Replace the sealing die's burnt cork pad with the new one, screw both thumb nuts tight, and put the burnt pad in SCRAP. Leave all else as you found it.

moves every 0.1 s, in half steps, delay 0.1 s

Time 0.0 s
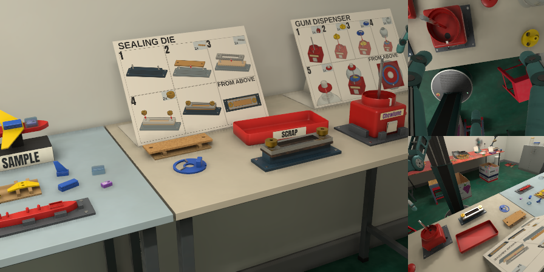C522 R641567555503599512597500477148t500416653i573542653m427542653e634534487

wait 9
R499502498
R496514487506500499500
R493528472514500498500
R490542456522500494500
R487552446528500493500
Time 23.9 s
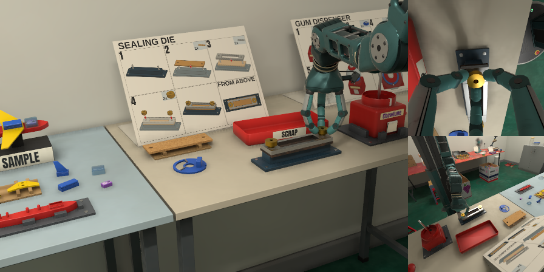C522 R569612541498599490484489402027t500477652i519511653m482510653e584546466

R502498499498588501500t500496500i504502500m497502499
R502500499500604500500t500494500i505503500m493504499
R501500502501610497500m492504499
R498500501499610498500t500499500m495503500
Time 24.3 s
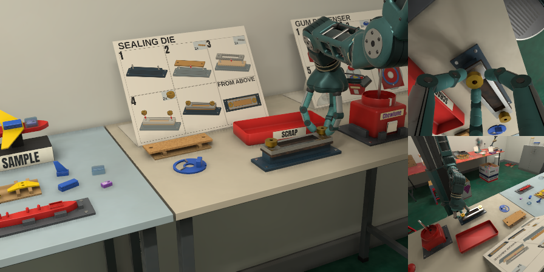C522 R570611541492599492433489427035t500473652i522513653m479512653e582544470

R498498501500610500500m499501500
R500498500500610500500
R500498500500610500500
R500500500498610501500
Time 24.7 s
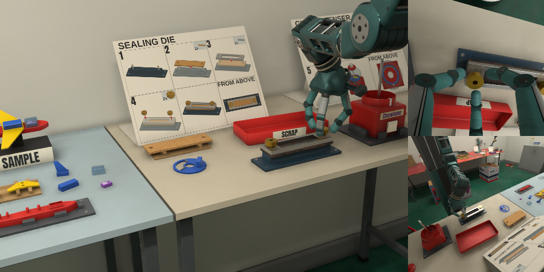C522 R570611541489599500401489499041t500471652i525514653m475515652e578538479

R500500500498610501500
R500498500500610500500
R499498498499608498500
R499500498498610501500
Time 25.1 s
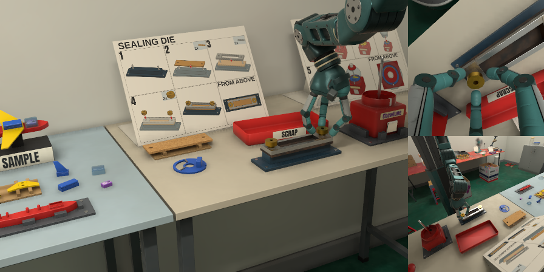C522 R570611541492599508431489571041t500472652i525514653m475514652e578531488

R500500500498610501500
R500500500500610500500
R501498502500610500500
R500500500501608502500
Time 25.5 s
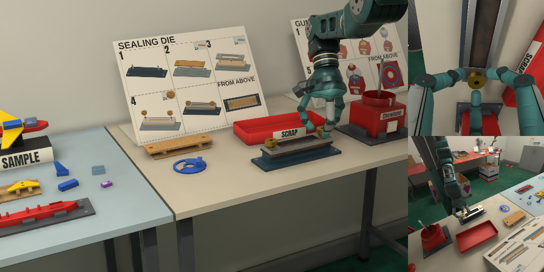C522 R569611541501599511505489599041t500472652i525514653m475514652e582529491

R500500500501608502500
R500500500500610500500
R500500500500610500500
R500500500501610502500
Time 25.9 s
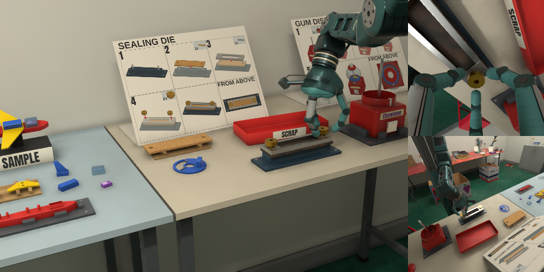C522 R569611541509599507575489565041t500472652i525514653m475514652e586535485

R500500500501610502500
R500500500500610500500
R500502500500608500500
R500502500502608499500
